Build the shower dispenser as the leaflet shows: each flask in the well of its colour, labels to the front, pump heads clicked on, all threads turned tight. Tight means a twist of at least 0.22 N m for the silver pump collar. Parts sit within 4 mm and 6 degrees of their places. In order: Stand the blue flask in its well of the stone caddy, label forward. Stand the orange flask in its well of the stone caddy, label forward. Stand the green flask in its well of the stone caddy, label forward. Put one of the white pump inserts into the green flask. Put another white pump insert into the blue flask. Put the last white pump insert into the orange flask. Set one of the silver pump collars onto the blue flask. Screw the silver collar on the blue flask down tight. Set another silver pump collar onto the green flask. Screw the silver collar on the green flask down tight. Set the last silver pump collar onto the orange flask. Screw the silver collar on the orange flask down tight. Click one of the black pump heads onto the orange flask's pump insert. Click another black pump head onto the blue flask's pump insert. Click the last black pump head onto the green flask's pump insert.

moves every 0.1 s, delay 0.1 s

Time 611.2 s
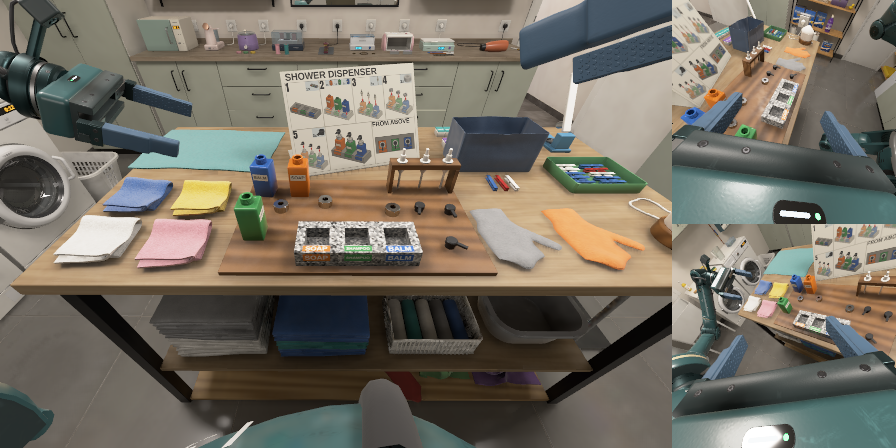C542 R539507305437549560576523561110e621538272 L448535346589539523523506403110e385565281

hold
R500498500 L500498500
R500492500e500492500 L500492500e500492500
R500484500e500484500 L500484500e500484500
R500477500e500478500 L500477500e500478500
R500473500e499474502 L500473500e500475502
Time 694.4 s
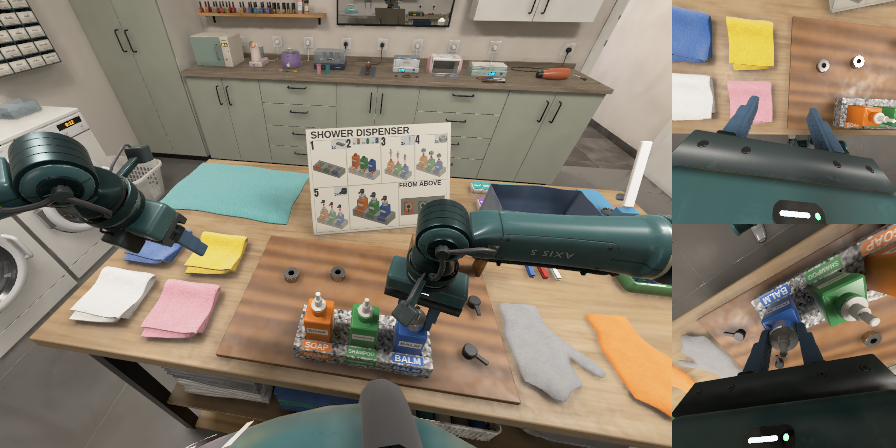C542 R536610313502600500411502546035e605544288 L435583336513591540595500470068e371537264

R500500500501556501500
R500500500501557500500
R500500501501557500500e499503500
R500500501502556500500
R500500501502556500500
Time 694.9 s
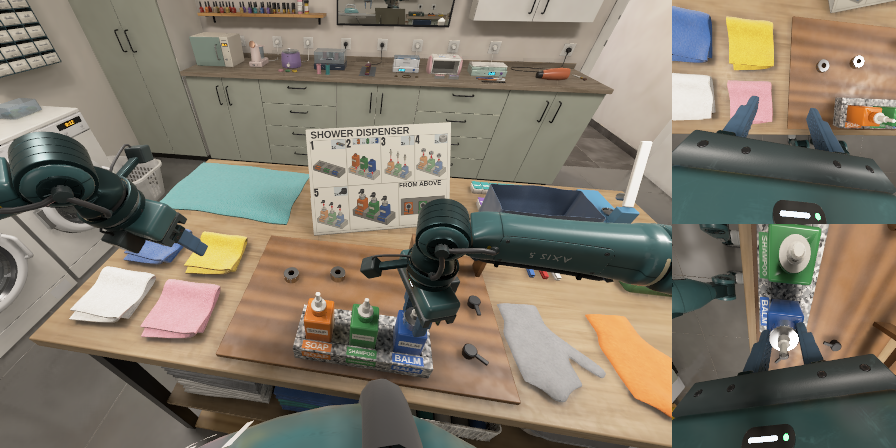C542 R536610313501600499493502600035e605547287 L435583336513591540595500470068e371537264

R500500501502556500500
R500500501502556500500
R500500501502556500500
R500500501502557500500
R500501501502557500500
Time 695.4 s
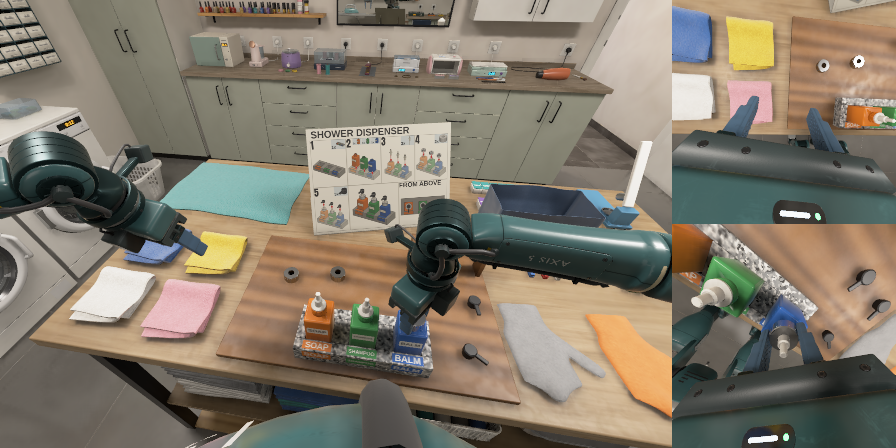C542 R535610313501600499586500551035e605551286 L435583336513591540595500470068e371537264

R500501501502556500500e500504499
R500500501502556500500
R500500500502556500500
R500500500502556500500
R501500500501554500500
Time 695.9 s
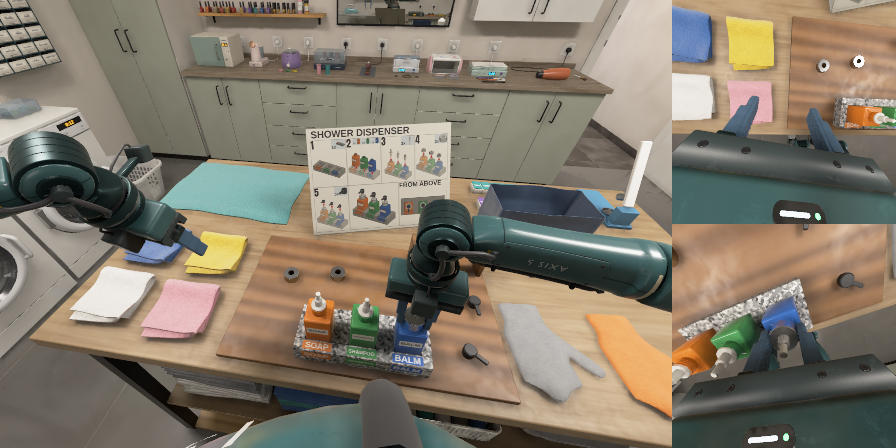C542 R535610313501600500589499454035e605555285 L435583336513591540595500470068e371537264

R501500501501544500500
R500501500500532500500
R500501500500522499500
R500501500500516499500
R500501500500510500500
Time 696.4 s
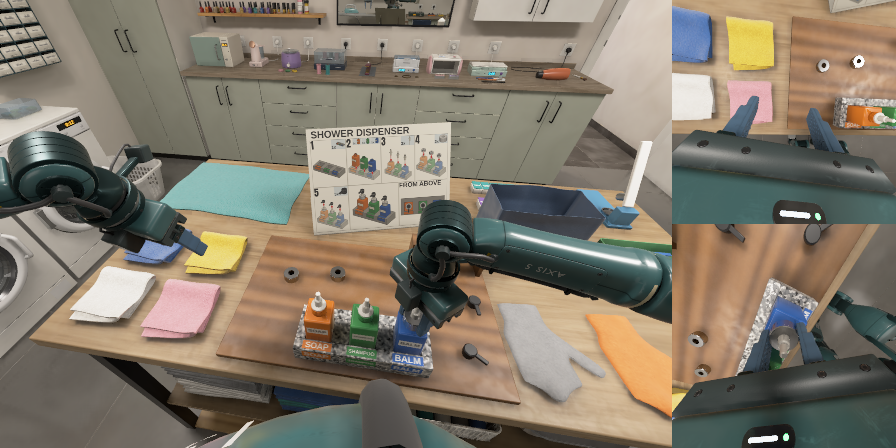C542 R535610313501600500547500412035e604557284 L435583336513591540595500470068e371537264

R500500500500505500500
R500500500500498500500
hold
hold
hold
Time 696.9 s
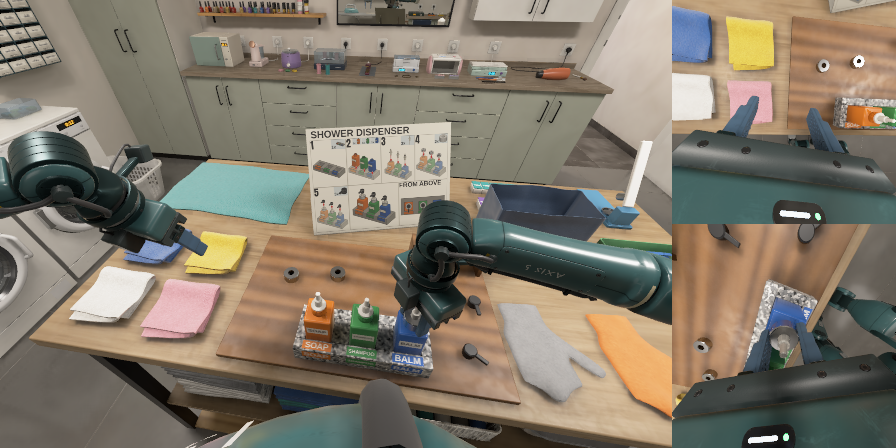C542 R536610313501600500542500409035e604558284 L435583336513591540595500470068e371537264

hold
R500500500500500500520 L509505503499503500486
L520511507497507501500
R500499500 L533519511494512502500
R500497500 L542525515493516503500
R500487500 L547529516493519504500
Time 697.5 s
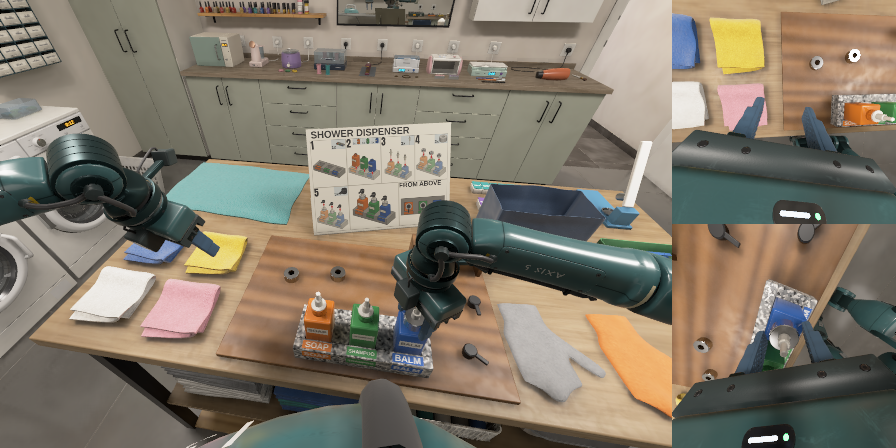C542 R536610313501600500542500409055e604557284 L445588339515593533591500458054e378541279

R501476500500499500500 L549529517493519505500
R505469500500497499500 L549529517493519505500
R513468499501494498500 L549529517493519505500e546513544
R532471498503484495500 L548530518494519506500e550511540
R550475497506472491500 L548529518495519506500
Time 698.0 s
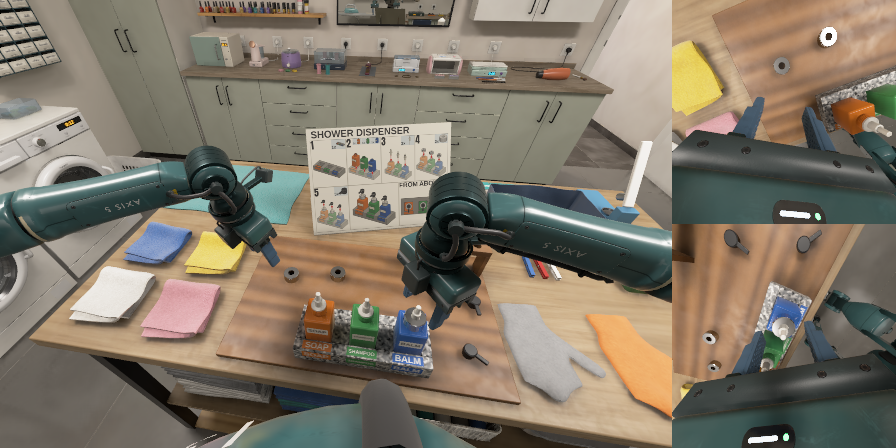C542 R538598313503600501546500411055e606552285 L468603347515598516573500432054e395549299

R562479497508466490500 L548529518495519507500
R565481497509464490500 L547529518496519507500
R566484498510463491500 L545530518497518507500
R565486498511463493500 L542529517497517506500
R563488498512463495500 L532524513498513505500
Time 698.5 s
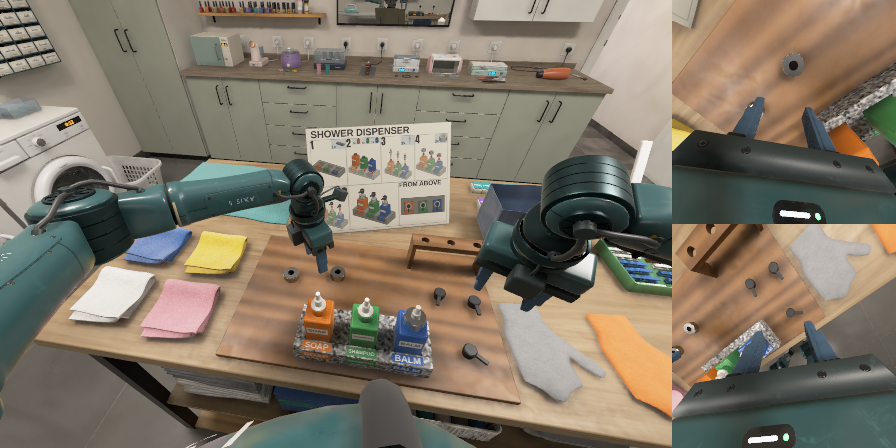C542 R572586311511596524591500458055e631541254 L495620358504600502543500410054e434556316

R559490498512465496500 L521517509500507503500
R547494498510474497500 L509509505501503501500
R533499498506484498500
R517501499503493499500
hold
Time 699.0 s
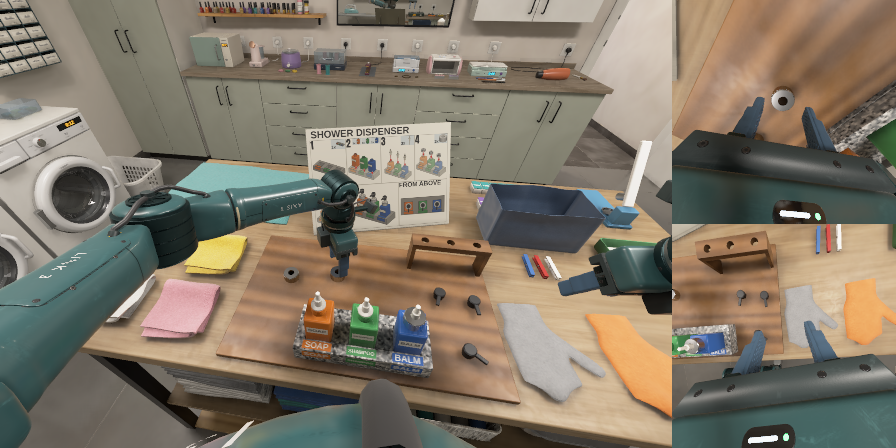C542 R595583311501591542600499501055e637537225 L503626361500600500534500406054e443557317

R500501500500500500500
hold
hold
hold
L499512500
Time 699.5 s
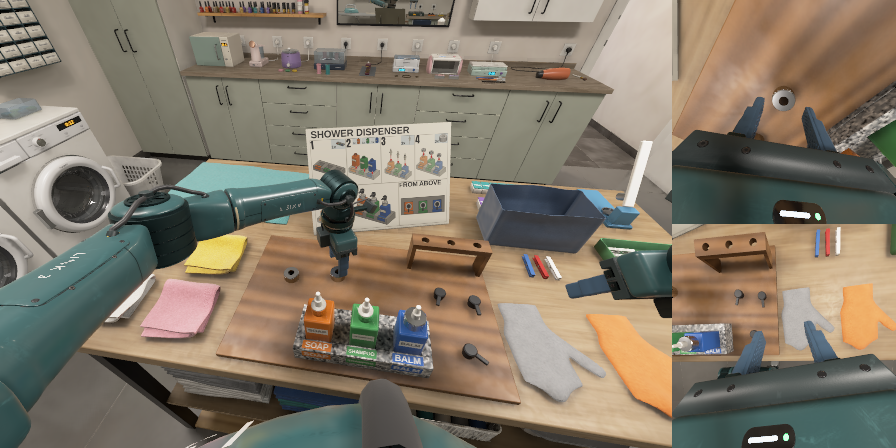C542 R597584310500590543600498503055e637536223 L503626361501600500534500406054e443557316

L499523500500499500500
L499527500
L500521500
L500512500
hold
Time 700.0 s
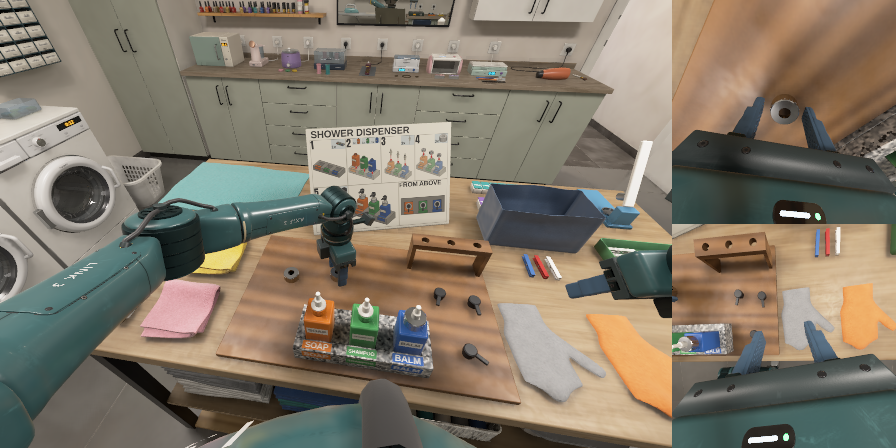C542 R597584310500590543600498503055e637536223 L502636361500600500535500406054e445562315

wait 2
L500499500500500500460
L500499500500500500460
L500500500500500500460
L500500500500500500460
L500500500500500500463
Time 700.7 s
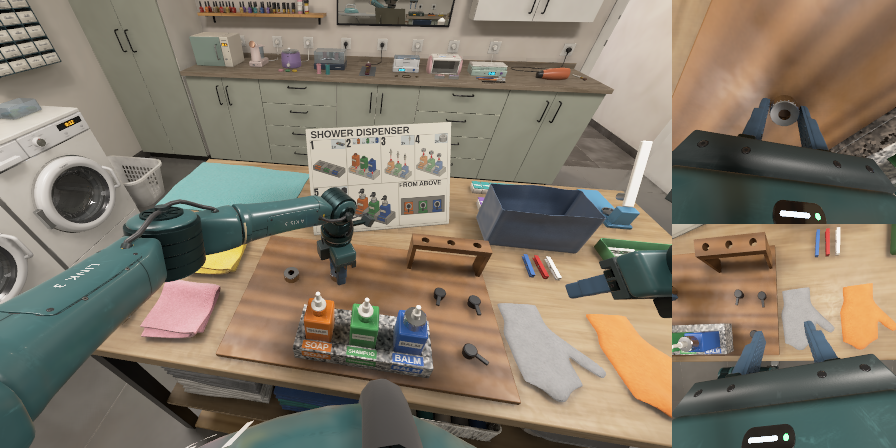C542 R597584310500590543600498503055e637536223 L502636361501600500535500406037e445562315

hold
L500495499500498500500
L501484496500495500500
L503472489500484500500
L506463478500467501500
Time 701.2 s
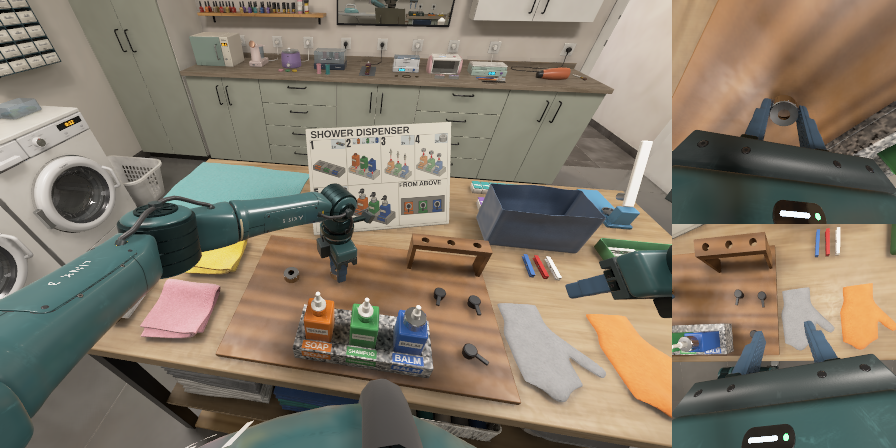C542 R597584310500590543600498503055e637536223 L503632360501600501540500408036e444561315

L508458470500455501500
L510457466499450501500
L510459464499449501500
L511460463499449501500
L511461462499449501500
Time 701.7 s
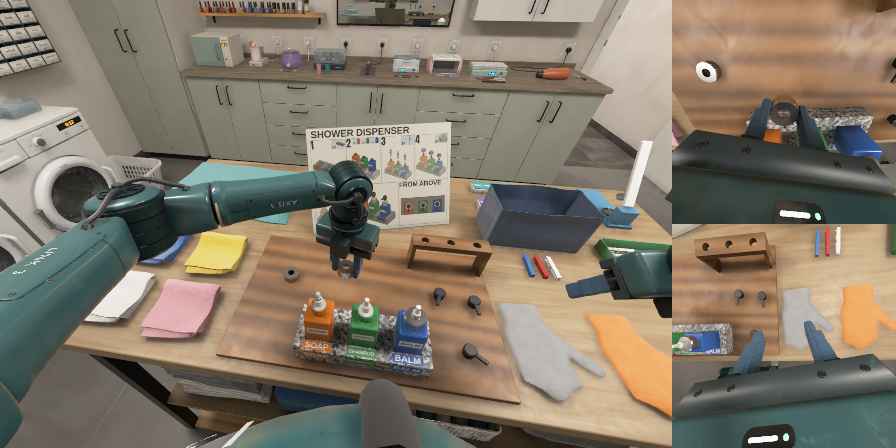C542 R597584310500590543600498503055e637536223 L507610343500600501594501467036e437554317

L511462460499449501500
L512467458500450501500
L513471458500452501500e511490503
L511483464499460500500e509488503
L507500475499474500500e506496501
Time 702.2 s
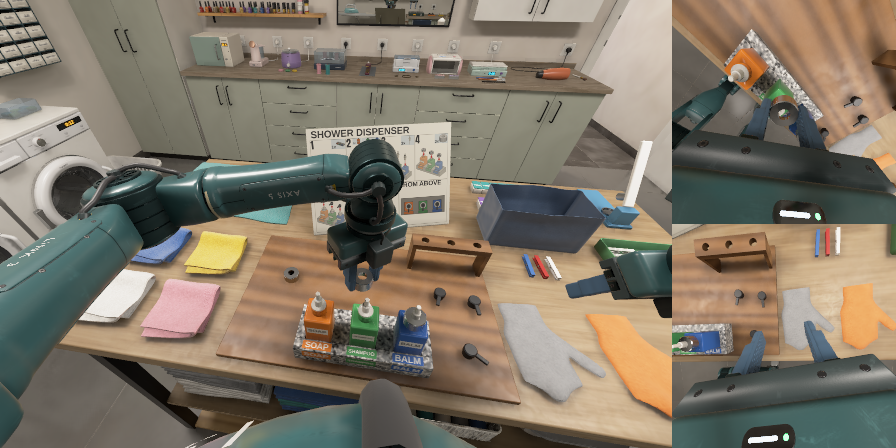C542 R597584310500590543600498503055e637536223 L514593323499600501585500552036e439550318

L504508486499487500500e504502500
L502506494499495500500e502502500
Le501500500
R500499500
hold
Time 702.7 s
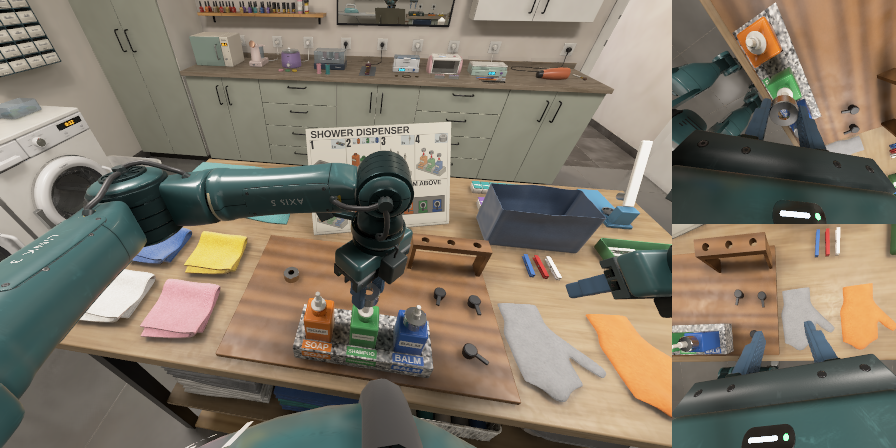C542 R597584310500590543600498503055e637537223 L515595317499600500574501567036e441549318

hold
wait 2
L500508501
L500516501501500499500
L500520501
L500519500
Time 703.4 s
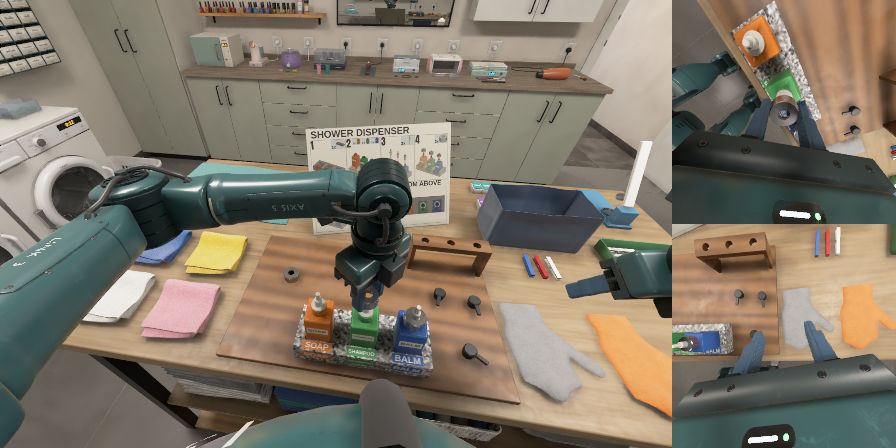C542 R597584310500590543600498503055e637536223 L515598318500600500574500567036e440551318

L500516500
L500512500
L500510500
L500508500
L500505500
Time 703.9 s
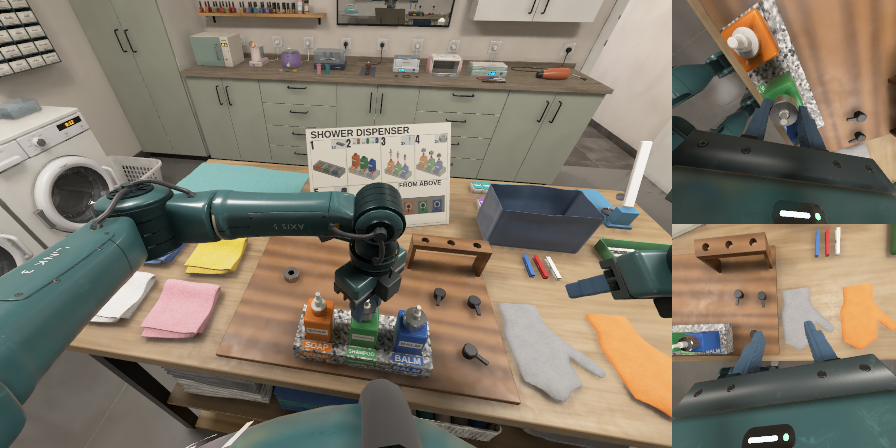C542 R597584310500590543600498503055e637536223 L515606318500600501575499567036e440555317

hold
hold
L500500501
hold
hold
hold
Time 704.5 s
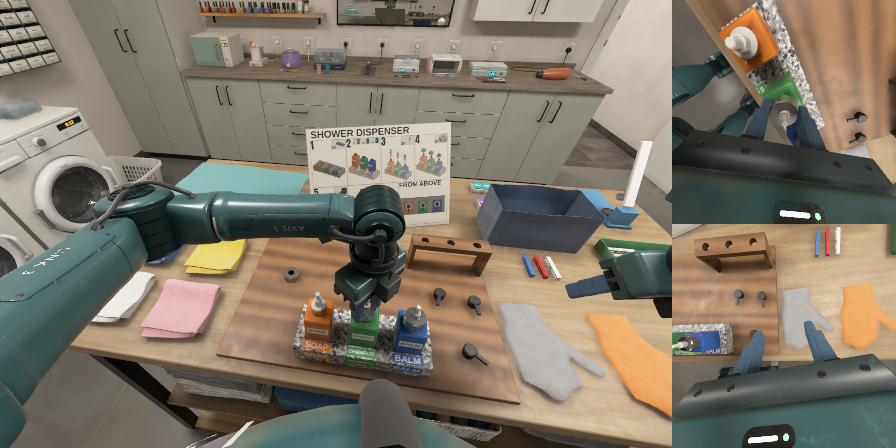C542 R597584310500590543600498503055e637536223 L515606318500600501575499567036e440555317

L500502500500524500500
L500504500500549500500
L499504500500562500500
L499504500500563500500
L499504500500563500500
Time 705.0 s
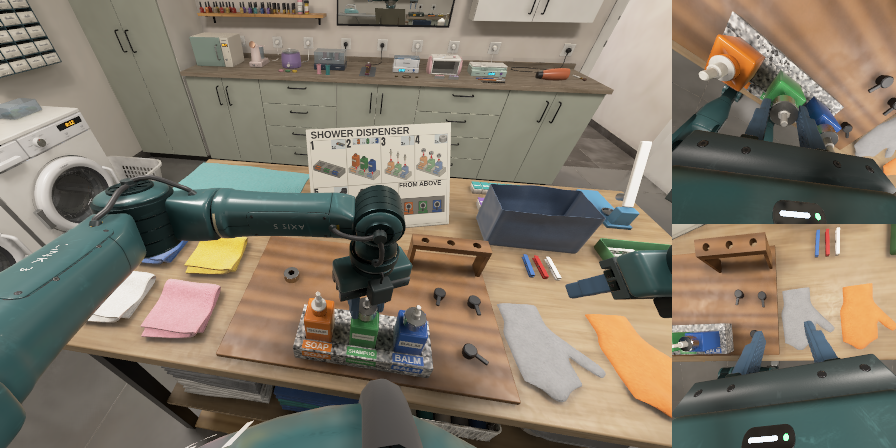C542 R597584310500590543600498503055e637536224 L515606318500600501598499517036e440553318

L499504500501563501500
L499504500501563501500
L500504501501562501500
L500504501500562501500
L500504501501563500500
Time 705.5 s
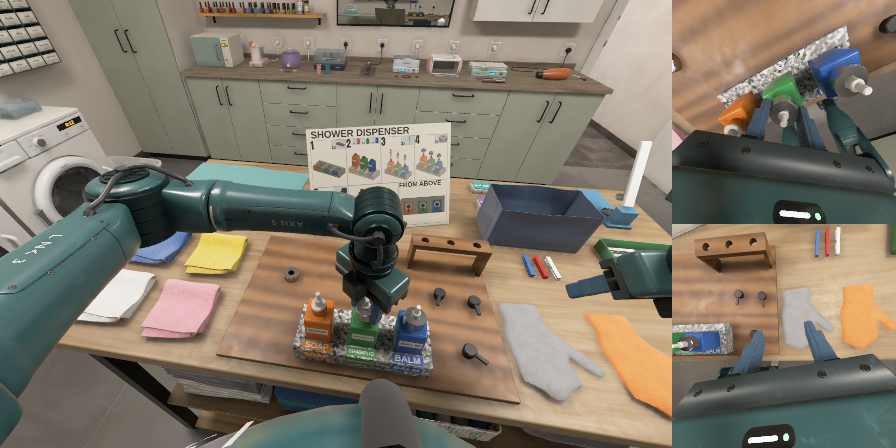C542 R597584310500590543600498503055e637536224 L515607318501600501559501419036e440549318

L500504501501563500500
L500504501501563500500
L500504501501563500500
L500504501501563500500
L500504501501563500500
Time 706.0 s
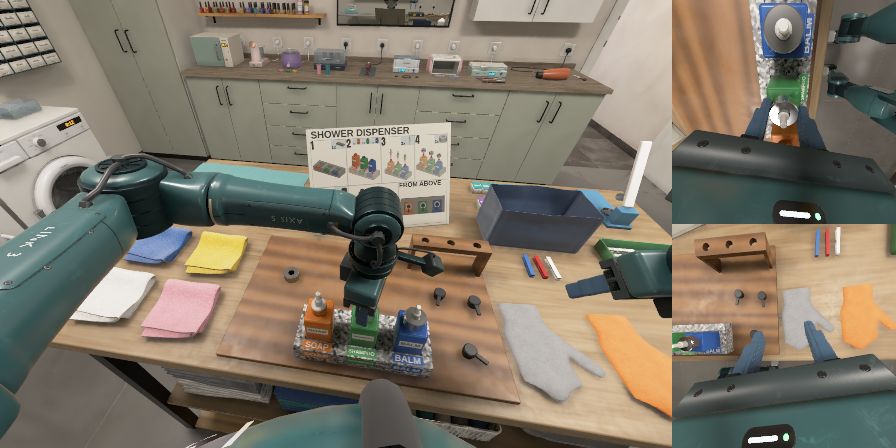C542 R597584310500590543600498503055e637536224 L515607318501600501452501412036e440546319

L500504501501563500500
L500504501501563500500
L500504501500563500500
L500504501500563500500
L500504500500563500500
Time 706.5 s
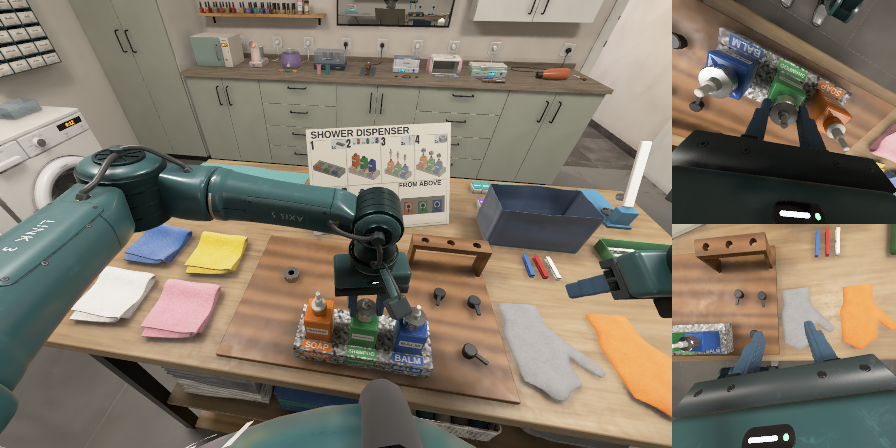C542 R597584310500590543600498503055e637536224 L515607318500600501400500505036e440543319

L500504500500563500500e502493501
L500504500500559500500
L500503500500538500500
hold
L500503501500503500500
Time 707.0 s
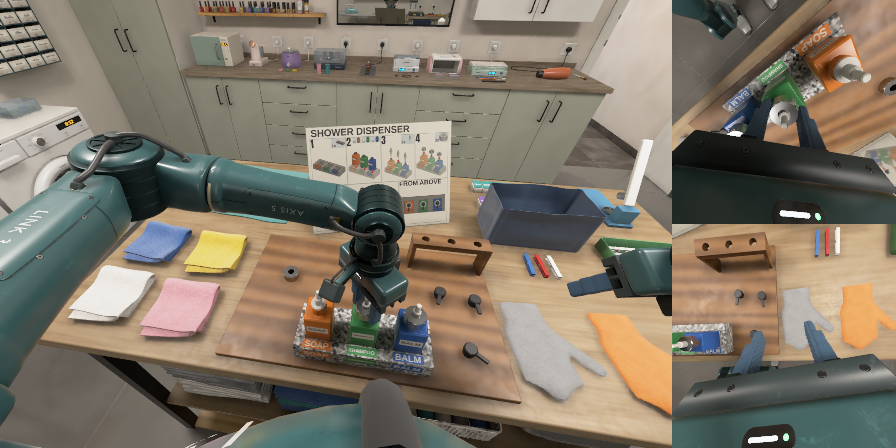C542 R597583310500590543600498503055e637536224 L515606318500600501449499586036e441539319

hold
hold
L500500500
hold
hold
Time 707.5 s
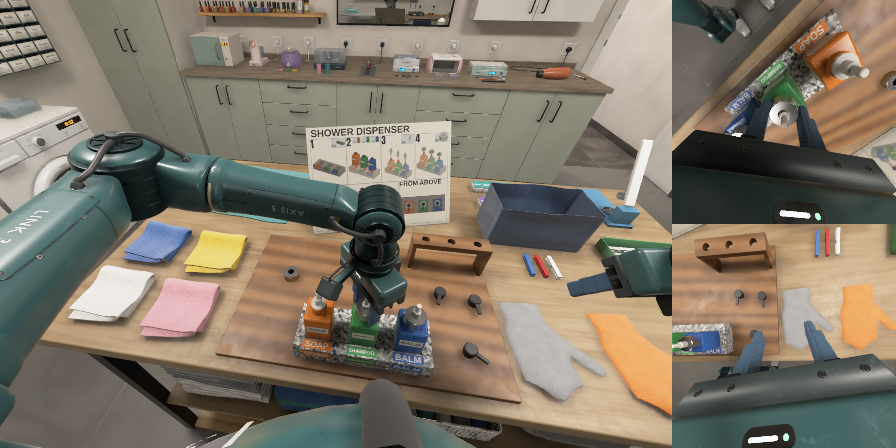C542 R597583310500590543600498503055e637536223 L515606318500600501451499587036e441539319

hold
L500502501500499500510
L500503501500494500500
L500503500500474500500
L500501500500453500500
L500500500500442500500
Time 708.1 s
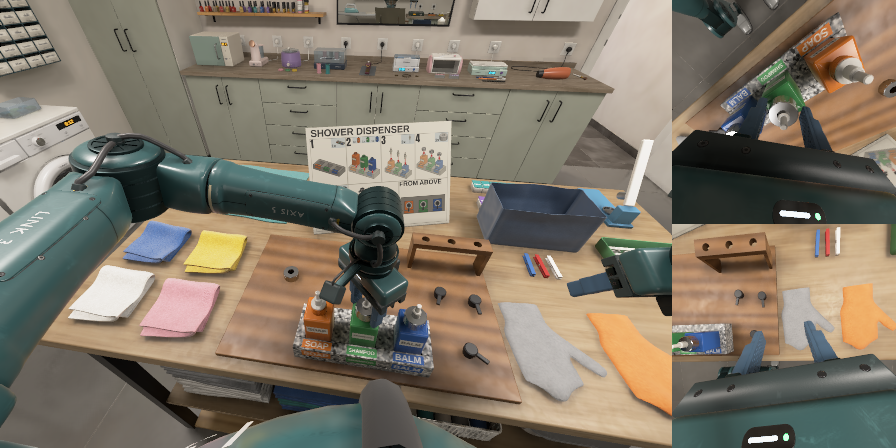C542 R597583310500590543600498503055e637536223 L515607318500600501438499579046e441540319

L499500500500440500500
L500500499500439500500
L500500500500439500500
L500500500500439500500
L500500500500439500500
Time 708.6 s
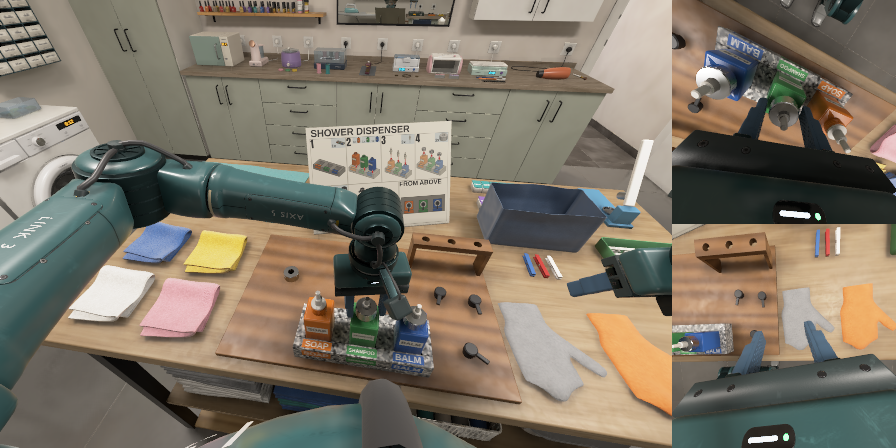C542 R597583310500590543600498503055e637536223 L515607318500600501401500483046e440542319

L500500500500440500500
L500500500500440500500
L500500500500439501500
L500500500500439501500
L500500500500439500500
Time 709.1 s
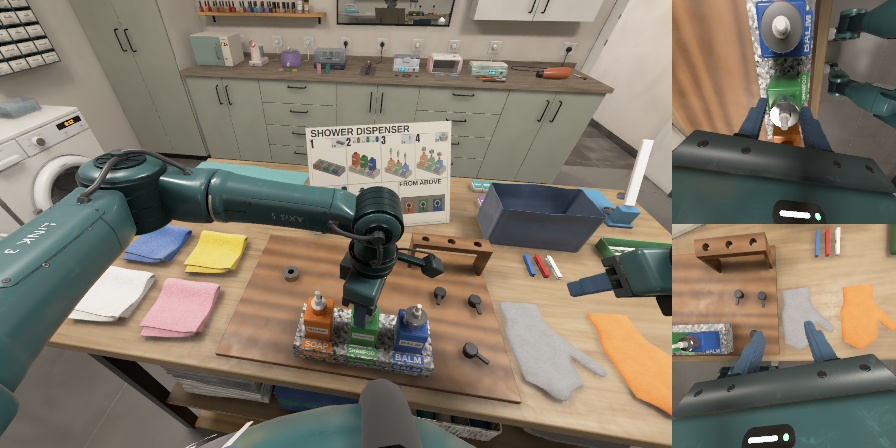C542 R597583310500590543600498503055e637536223 L515607318500600501470501405046e440545319

L500500500500439500500
L500500500500439500500
L501500500500440500500
L500500500500440500500e500504499
L500500500500439501500
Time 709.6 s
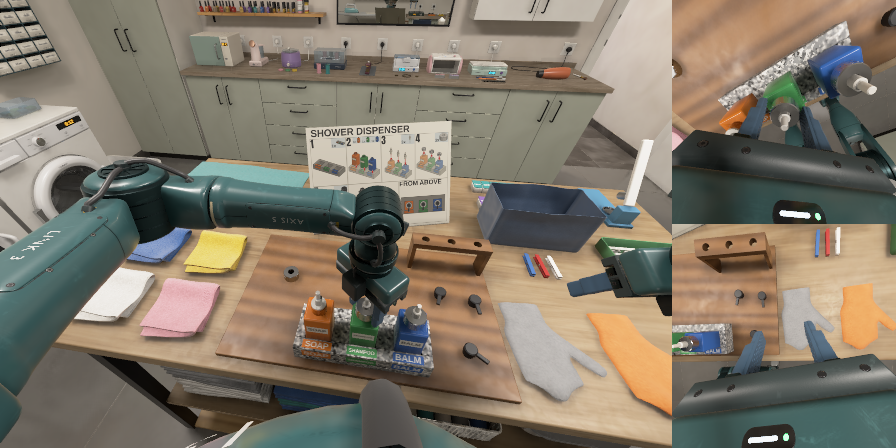C542 R597583310500590543600498503055e637536223 L515607318500600500571500430046e440548318

L500500500500439501500
L500501499500439500500
L500500500500439500500
L500500500500443500500
L500500500500464501500
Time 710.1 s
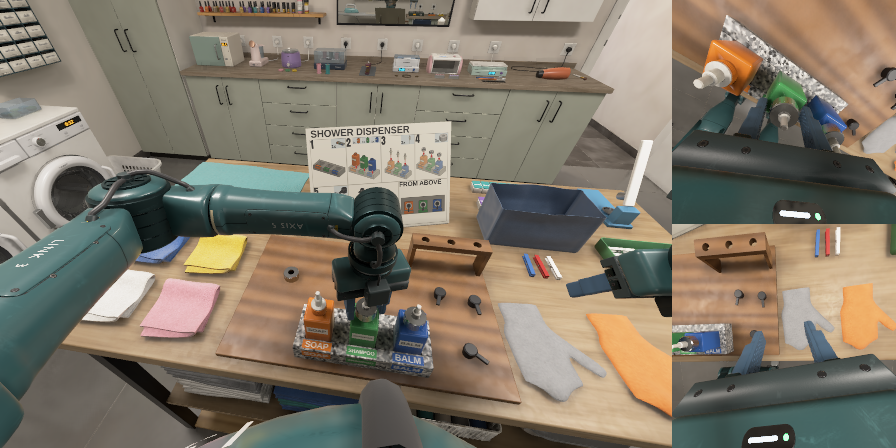C542 R597583310500590543600498503055e637536223 L515607318501600500591499542046e439553317

L500500500500486501500
L501500500500498500500
hold
L500500500500500500480
L500500500500500500500
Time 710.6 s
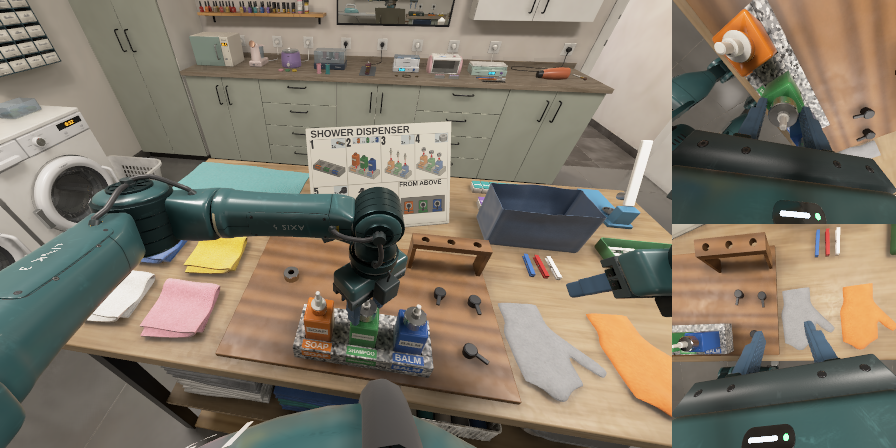C542 R597583310500590543600498503055e637536223 L515607318500600501580499560046e440553317

hold
hold
L500500500500504500500
L500500500500525500500
L500500500500548500500
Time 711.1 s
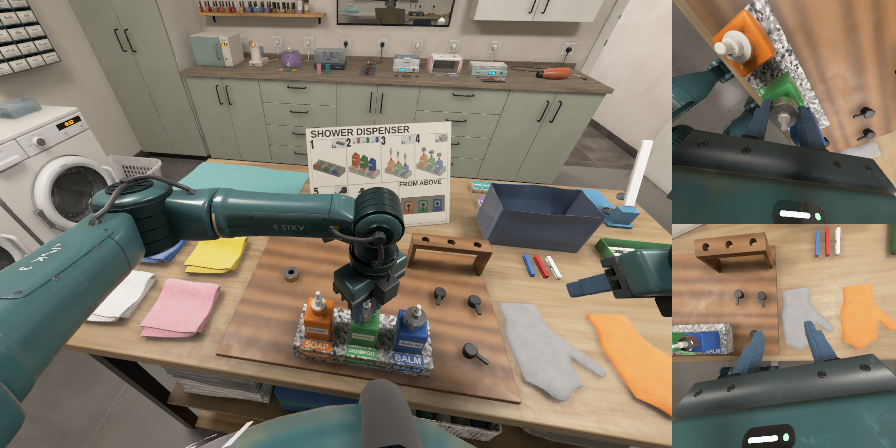C542 R597583310500590543600498503055e637536223 L515607318500600501581500559035e440553317

L500500500500560499500
L500500500500562499500
L499500500500562500500
L500500500500562500500
L500501500500562500500
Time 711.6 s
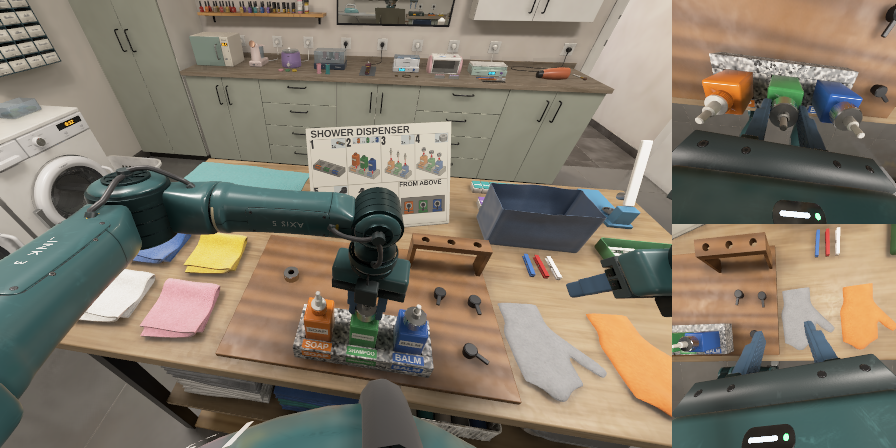C542 R597583310500590543600498503055e637536223 L515607318500600500593500464035e440550318

L499500500500562500500
L499500500500562500500
L499501500499562500500
L499501500500562500500
L499501500500562500500
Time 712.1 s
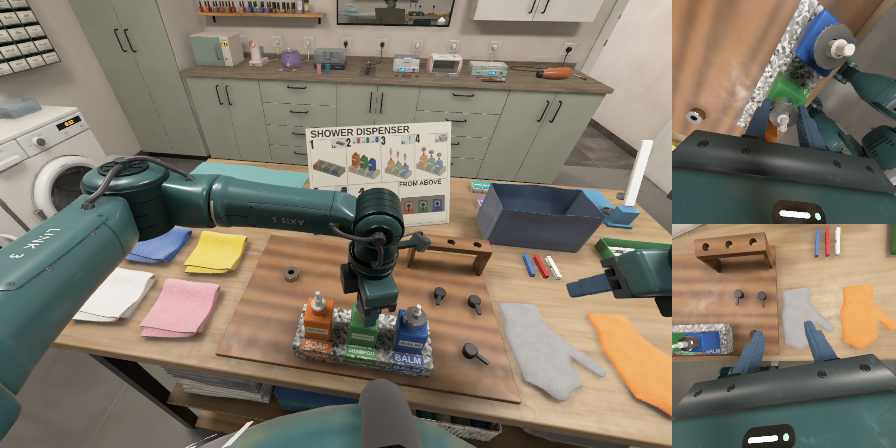C542 R597583310500590543600498503055e637536223 L515607318500600500509500400035e440547319

L499501501500563500500
L499501501500562500500
L499501501500562500500
L500501501500562501500
L500501501500562501500
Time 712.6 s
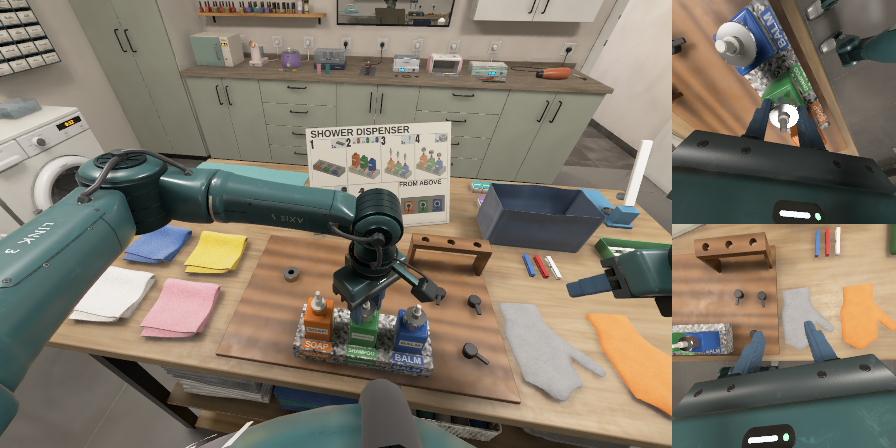C542 R597583310500590543600498503055e637536224 L515607318500600501414501449035e440544319

L499501501500562500500e502492501
L499501501500562500500
L499501500500562500500
L500501500500563500500
L500501500500559500500
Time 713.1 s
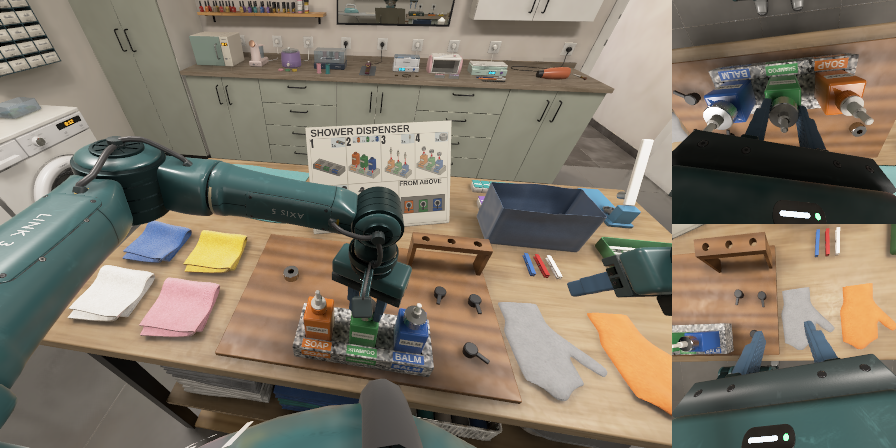C542 R597582310500590543600498503055e637536223 L515607318500600501417500555035e440541319

L500501500500537500500
L500500500500514500500
hold
hold
L500500500500499500511
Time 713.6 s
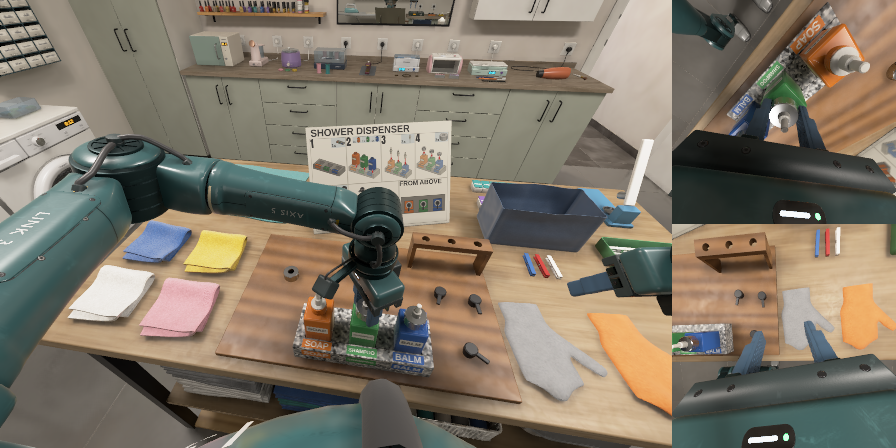C542 R597582310500590543600498503055e637536223 L515607318500600501459500591035e441540319

L500500500500494500500
L500500500500474501500
L500500500500452501500
L500500500500441501500
L500500500500439500500
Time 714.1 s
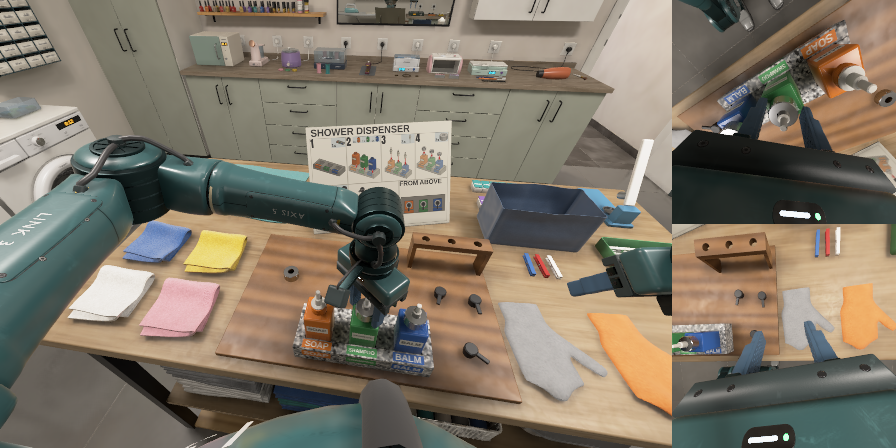C542 R597582310500590543600498503055e637536223 L515607318500600501429499571046e441541319

L500500500500438500500
L500500500500438500500
L500500500500438500500
L500500500500438500500
L500500500500438501500
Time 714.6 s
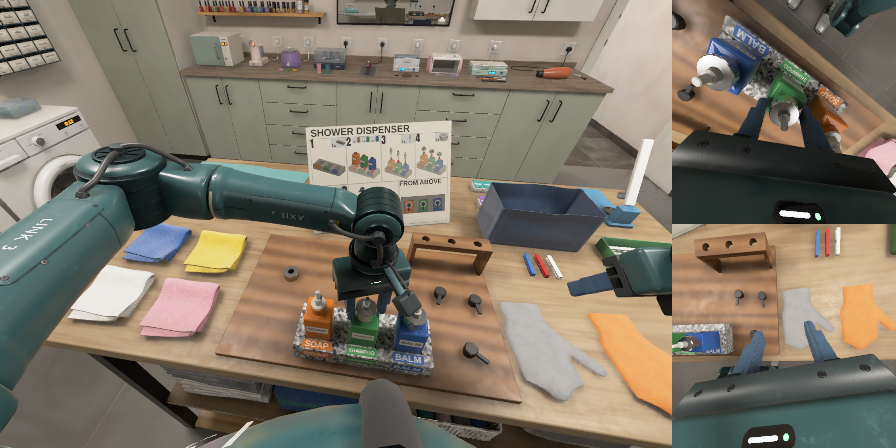C542 R597582310500590543600498503055e637536223 L515607318500600501405500468046e440543319

L500500500500438501500
L500500500500438500500e499501500
L500500500500438500500
L500500500500438500500
L501500500500438500500
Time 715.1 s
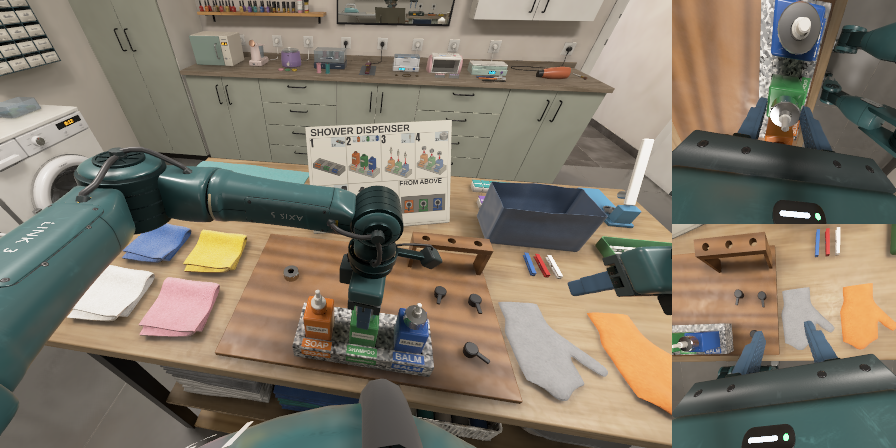C542 R597582310500590543600498503055e637536223 L515606318500600500499500400046e440545319

L500500500500438500500
L500500500500438500500
L500500500500439500500
L500500500500439501500
L500500500499438501500
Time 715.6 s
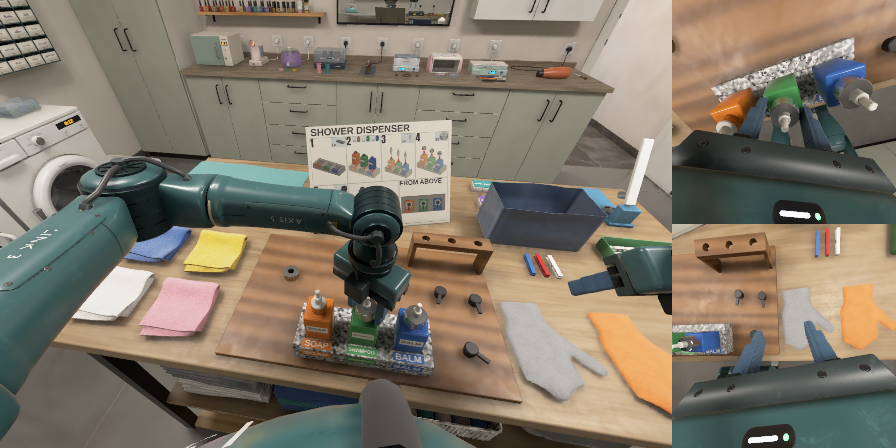C542 R597582310500590543600498503055e637536223 L515606318501600501584500445046e439547318

L500500500500438500500
L500500500500438500500
L500501500500442500500
L500501500500463500500
L500500500500486500500
